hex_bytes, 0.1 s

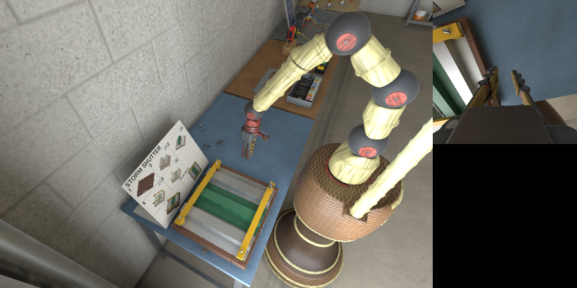R 142 907 740, 1 100 -1, 66 0 75, 34. Base. Camera 1834, -2 75 66, 100 3 0

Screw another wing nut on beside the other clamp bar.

94988985181F7FB635BEC800800800
